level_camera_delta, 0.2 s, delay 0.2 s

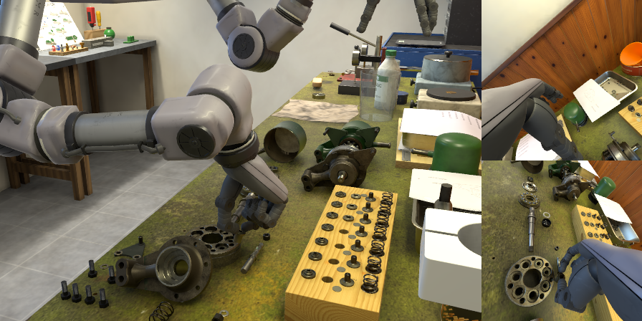R -2 357 632, -26 96 -12, 80 29 52, 3, tips 14 35 108, 22 62 110, 5 45 64, -12 42 56, -28 40 52. L 285 84 920, 0 100 0, -93 0 37, 96, tips 15 12 123, 26 -105 124, 5 -106 125, -16 -106 122, -40 -102 103. Base. Camera 405, 0 35 94, 100 0 0

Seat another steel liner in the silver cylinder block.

R491500512500500500497t504513494i499488494m500500499r500500501l500501499 L500500500 B500500500
